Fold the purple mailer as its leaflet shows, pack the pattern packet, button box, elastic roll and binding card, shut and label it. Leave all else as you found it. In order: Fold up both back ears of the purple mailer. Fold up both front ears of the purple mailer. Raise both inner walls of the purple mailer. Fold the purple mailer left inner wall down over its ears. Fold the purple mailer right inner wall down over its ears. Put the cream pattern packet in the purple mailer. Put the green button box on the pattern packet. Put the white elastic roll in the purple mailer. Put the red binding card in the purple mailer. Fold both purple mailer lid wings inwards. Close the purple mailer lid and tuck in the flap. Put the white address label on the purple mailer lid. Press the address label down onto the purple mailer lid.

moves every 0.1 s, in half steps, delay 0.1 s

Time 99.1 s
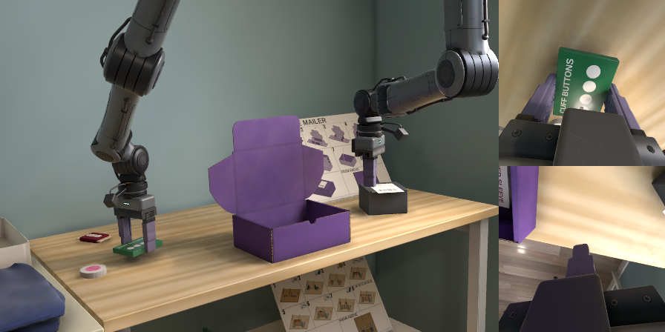C510 R580580612499600500552501585000e610506529 L432601577501600501582500443068e450495509

L558424480498510499500e507508451
L568446458500508500500
L573472439500508500500
L574492429498508499500
L574502429498508499500
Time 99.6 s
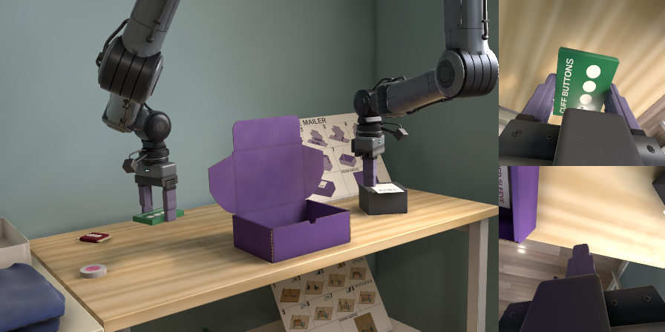C510 R580580612499600500552501585000e609506529 L449584569500600501577501436068e452497492

L580504437501510498500
L589504464501510498500
L598502494500510500500
L596498528500510500500
L589496548500510500500
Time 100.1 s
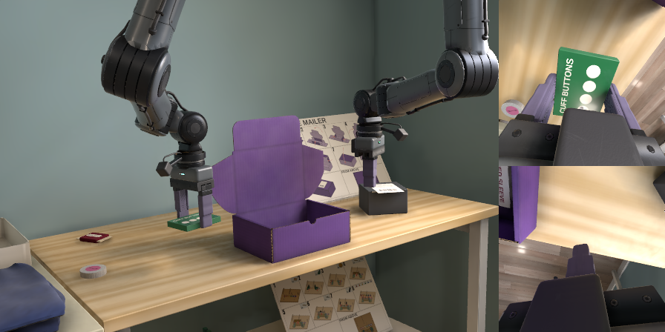C510 R580580612499600500552501585000e610506529 L475584557501600501570500429068e460499482

L586496558498510499500
L587496560500510500500
L587496560500510500500
L583496559500510500500
L585496560500508500500
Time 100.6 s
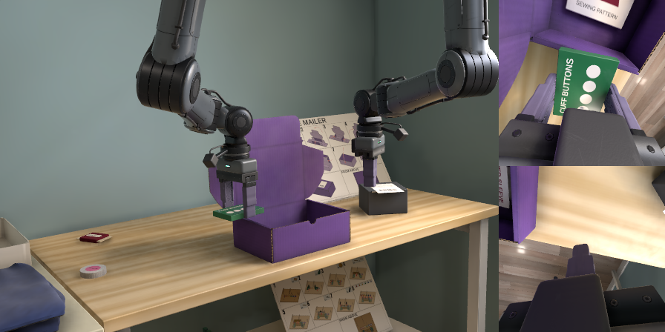C510 R580580612499600500552501585000e610506529 L498583573501600500563500422068e471504499

L585496560500508500500
L585496560502510501500
L582504557503510499500
L567534545501508498500
L546566531
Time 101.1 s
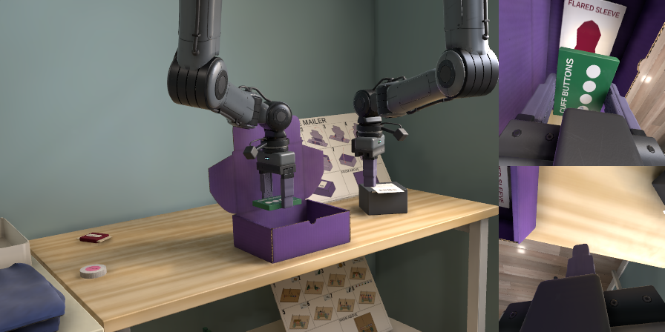C510 R580580612499600500552501585000e610506529 L519583588501600501557500418068e480503515

L524588517
L506592506
L498568499
L496540499
L498518499
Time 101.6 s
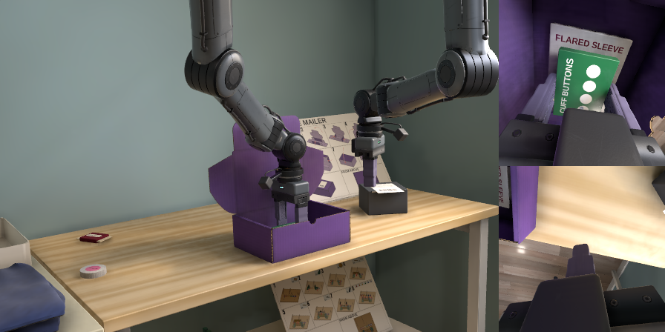C510 R580580612499600500552501585000e610506529 L526603592501600500555500417068e486499530

L501504498500502500500
hold
hold
L500502500500500500524
hold
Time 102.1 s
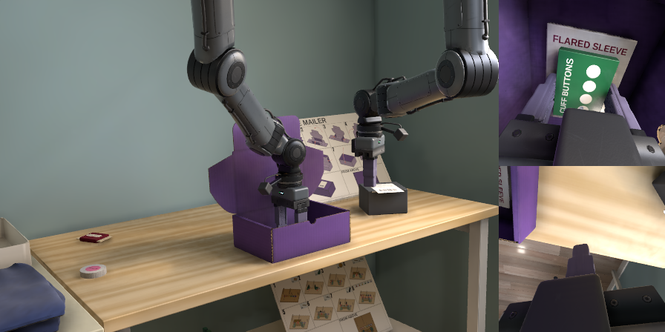C510 R580580612499600500552501585000e610506529 L525606592501600501555500416068e487499531

hold
hold
hold
hold
L500492500
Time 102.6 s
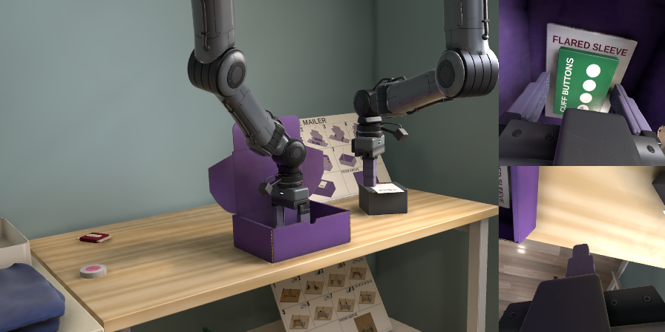C510 R580580612499600500552501585000e610506529 L526606592501600501555500416092e487498531

L501452498
L499412496500498500500
L488402487500496500500
L472412477498492499500
L442448460498484499500
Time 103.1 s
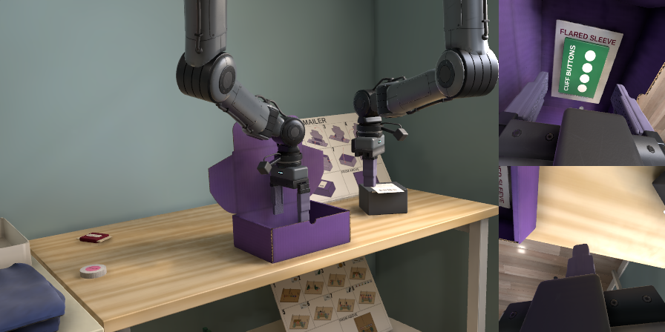C510 R580580612499600500552501585000e610506529 L525590591501600501556501417092e482502522

L418484445499478502500
L406502435499476502500
L408504436500474500500
L410504436498474499500
L410502436498476499500
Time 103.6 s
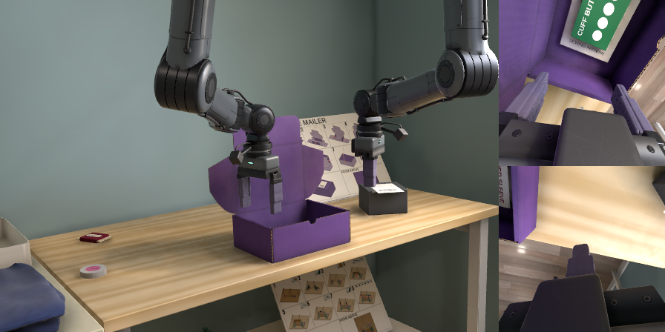C510 R580580612499600500552501585000e609506529 L504584577501600501571500430092e473504500

L409502438500476500500
L409504438500474500500
L409504438500474500500
L408502442500474500500
L402500455499474502500
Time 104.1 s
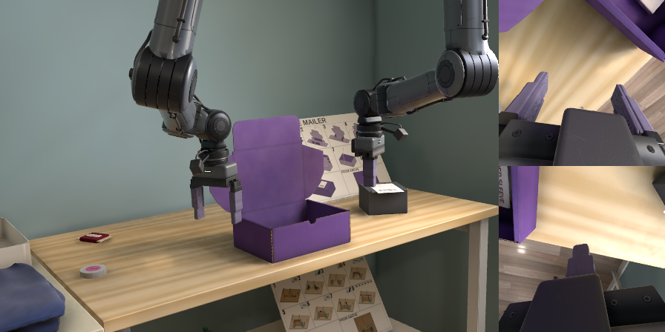C510 R580580612499600500552501585000e610506529 L477584558501600501587500451092e466501477

L396500470498474499500
L394500488498474499500
L394498501500474500500
L390496510499474502500
L390496516499474502500
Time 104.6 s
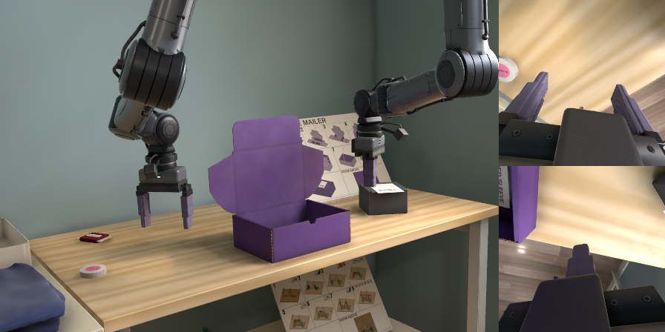C510 R580580612499600500552501585000e610506529 L448584553501600501597499474092e462500478

L392502517500474500500
L395512514500474500500
L404534506500472500500
L415558500500472500500
L433578491500472500500
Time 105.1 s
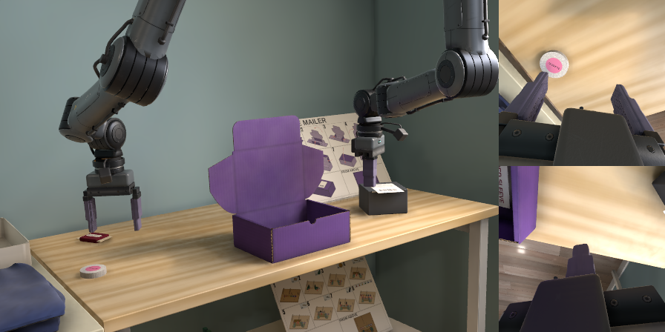C510 R579580612499600500552501585000e610506529 L419589556502600501600498500092e452497491

L447582488499476502500
L472554490499486502500
L491518497
hold
L501502498
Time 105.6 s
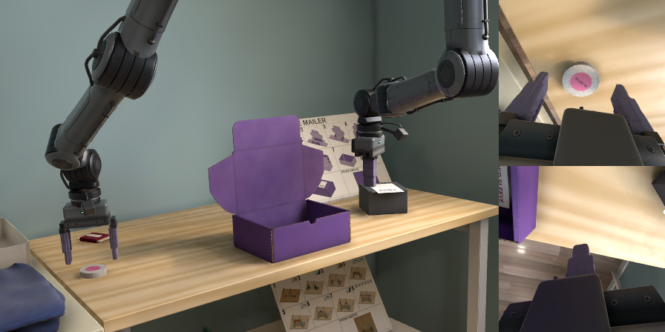C510 R580580612499600500552501585000e610506529 L410603555501600501599498515092e449496498

hold
L500504500
L504530499
L506554500
L506540500
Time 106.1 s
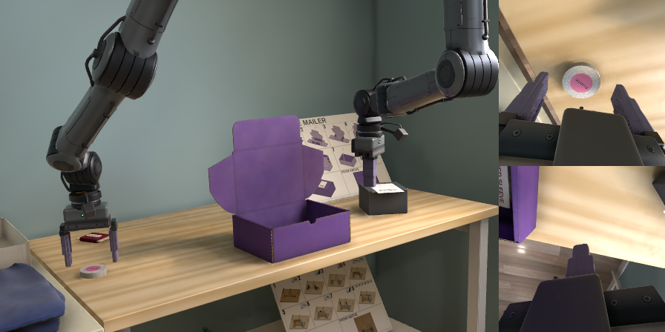C510 R579580612499600500552501585000e610506529 L410606554501600501599499515092e449496499

L502512501
L500504500
hold
L500504500500500500460
L500504500501500498460
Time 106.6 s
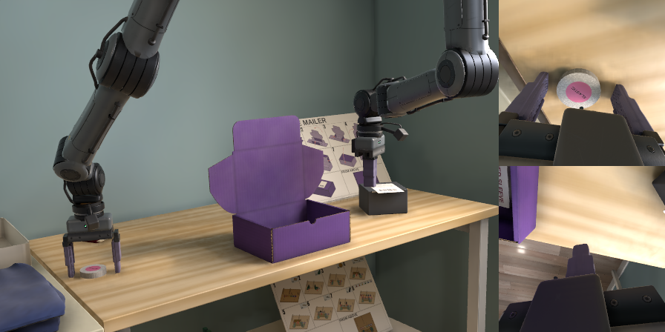C510 R580580612499600500552501585000e610506529 L411610554500600500599500515091e449495503

L500504500503500499460
hold
L509504499501502498460
L507504498499500497460
L507504498500500500490
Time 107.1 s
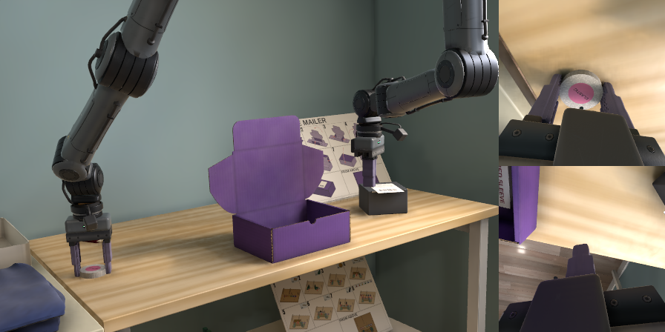C510 R579580612499600500552501585000e610506529 L410610554500600501599500515056e449495503

L507504498501500498490
L505504498501500498490
L505504498
L507496498
L518460502e499502461
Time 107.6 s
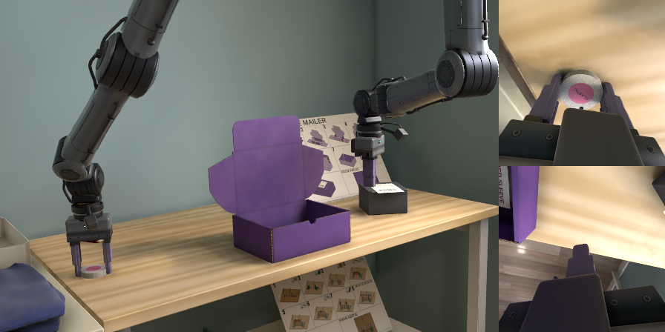C510 R579580612499600500552501585000e610506529 L410610555500600501599500515056e449495503

L526418509
L535400508
L550406509
L571424504
L588446497
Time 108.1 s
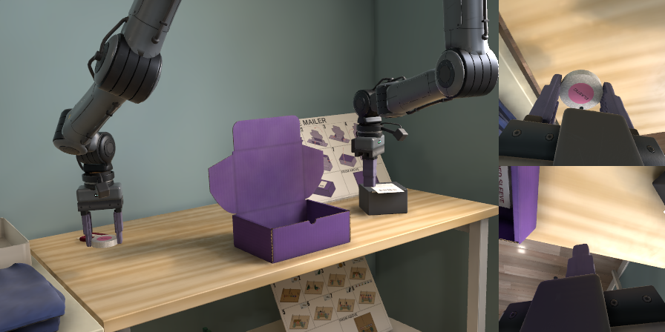C510 R580580612499600500552501585000e610505529 L421589556500600502599499515056e456498487

L600472489498500499500
L605492484
L610500484
L611504486
L608504494
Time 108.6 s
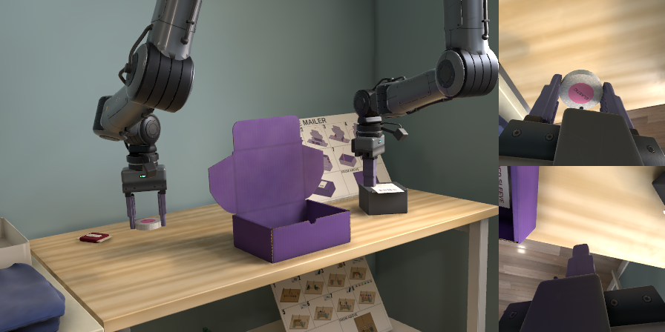C510 R580580612499600500552501585000e610505529 L446584553501600501599499515056e468501478

L606502506
L605498527
L602498542
L593496554
L589496559
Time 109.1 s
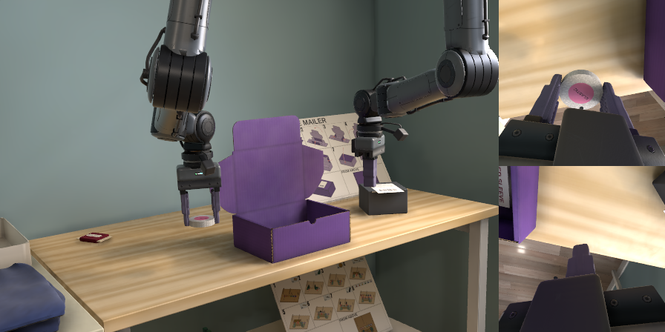C510 R580580612499600500552501585000e610505529 L478584559501600501599499515056e476503478

L590496564
L590496564
L588494563
L590494564
L590496564
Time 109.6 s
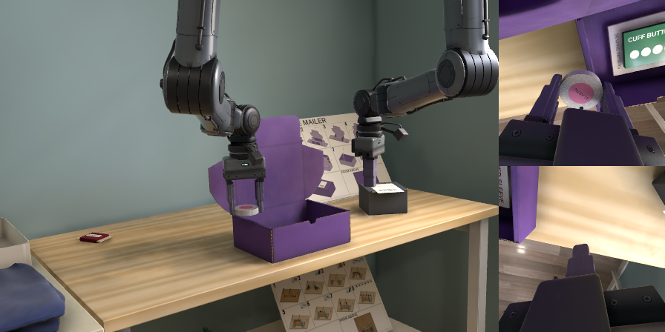C510 R580580612499600500552501585000e610505529 L500583575501600501599499515056e480505492

L589498561
L582516557
L571540551
L544570531
L517590512
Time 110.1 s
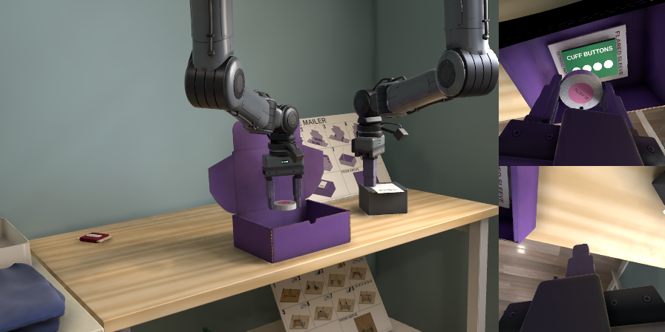C510 R580580612499600500552501585000e610505529 L525589592501600500599499515056e489503517

R499500497 L500574500
L498542499
L498518499
L499506497
hold
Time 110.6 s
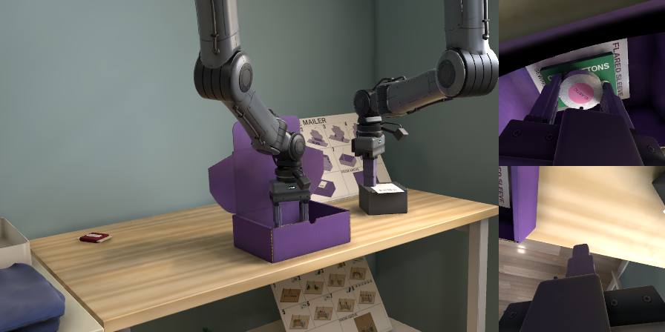C510 R580579612499600500552501585000e610505529 L525602592501600501599499515056e491502522

hold
L500500500500500500536
hold
hold
hold
hold
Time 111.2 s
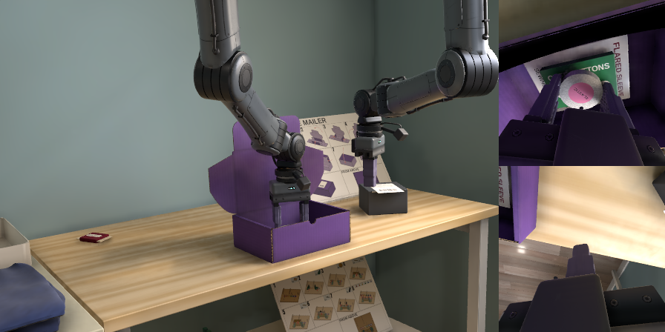C510 R580579612499600500552501585000e610505529 L525602592501600501599499515064e491502522

hold
hold
hold
L500494500
L500464500
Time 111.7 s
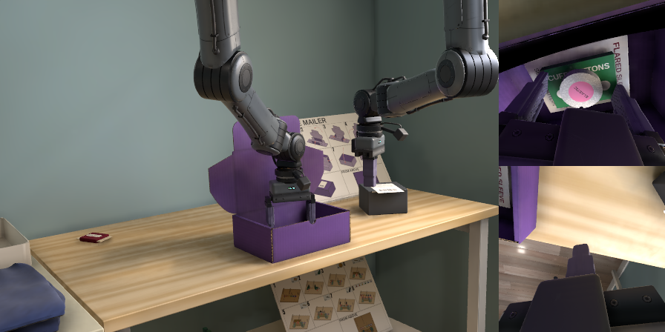C510 R580579612499600500552501585000e610505529 L526602592501600501599499515092e490502522

L499430497e482510468
L499414496
L501418498
L501450498
L500482500
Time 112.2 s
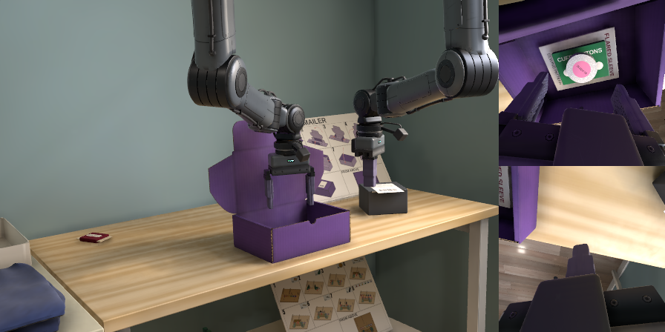C510 R580579612499600500552501585000e610505529 L526584592501600501599499515092e488504514

L500498500
hold
R501500498 L495500496
R509500482 L463502474500490500500
R516500466 L429504449500480500500
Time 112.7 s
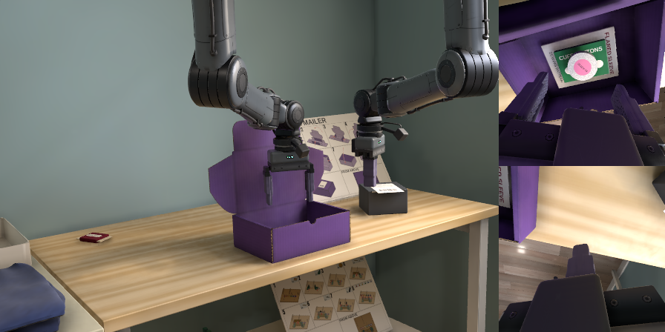C510 R580579611499600500552501585000e610505529 L524583591501600501599499516092e488504513

R519502454 L411504434498478499500
R518500455500498500500 L411502439500478500500
R521500459 L411502441500476500500
R521500459 L411504439500476500500
R519500458 L411504439500478500500
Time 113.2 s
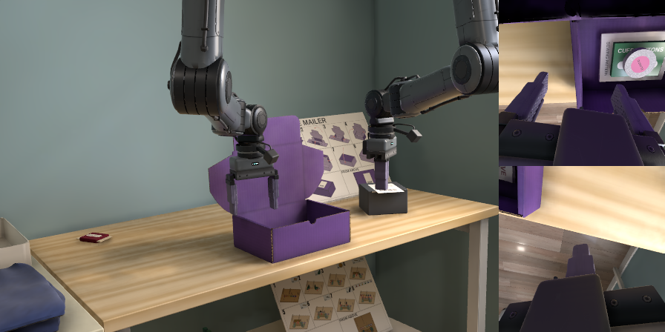C510 R586579599499600500552501586000e614503516 L498584572501600501592498539092e482505488

R519500458 L411502439499478502500
R519502458 L411502439499476502500
R520502456 L411504441500476500500e507490451
R519500458 L407502450500476500500e511494468
R519500458 L403500463500476500500e517498487
